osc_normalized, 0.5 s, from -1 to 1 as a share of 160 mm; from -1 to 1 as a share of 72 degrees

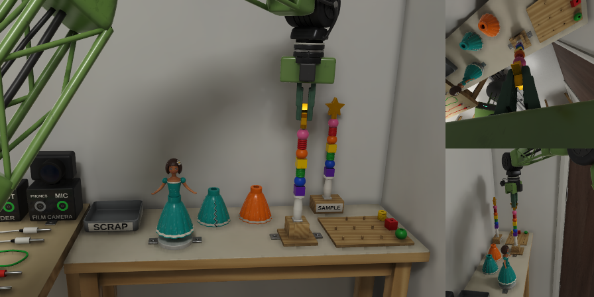R 935 16 272, -1 0 -100, 56 -83 0, 11. Base. Camera 173 -495 465, 68 68 -27, 71 -70 1

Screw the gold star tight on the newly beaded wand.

[0.000, 0.000, 0.000, -0.004, 0.001, -0.609, 1.00, 0.000, 0.000, 0.000]
